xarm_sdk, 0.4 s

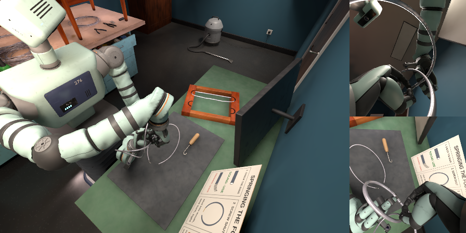R 472 34 307, -53 -36 -77, 74 25 -63, 0, tips 15 31 92, 16 42 92, 6 38 52. L 462 65 306, 87 38 33, 43 -23 -87, 0, tips 15 -31 90, 16 -42 92, 6 -38 52. Base. Camera 725 -188 834, -37 54 -76, 82 57 1
right.set_servo_cartesian([471.6, 34.4, 306.6, -140.8, 7.8, 114.8])
right.set_gripper_position(0)
right.move_thumb(15.1, 30.8, 92.2)
right.move_index(16.1, 42.0, 92.4)
right.move_middle(5.6, 37.9, 52.3)
left.set_servo_cartesian([461.7, 64.9, 306.0, -69.4, -21.4, -74.1])
left.set_gripper_position(0)
left.move_thumb(15.0, -31.2, 90.2)
left.move_index(16.5, -41.9, 91.7)
left.move_middle(5.8, -38.0, 52.1)
base.move(0.0, 0.0, 0.0)

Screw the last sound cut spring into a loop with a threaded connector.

right.set_servo_cartesian([470.8, 35.4, 306.1, -140.8, 7.8, 114.9])
right.move_thumb(16.1, 46.2, 82.7)
right.move_index(19.1, 29.0, 82.5)
right.move_middle(5.6, 37.9, 52.6)
left.set_servo_cartesian([461.9, 64.9, 306.3, -69.4, -21.4, -74.2])
left.move_thumb(19.4, -51.2, 74.2)
left.move_index(19.2, -26.9, 80.7)
left.move_middle(5.8, -38.0, 52.7)
base.move(0.0, 0.1, 0.0)
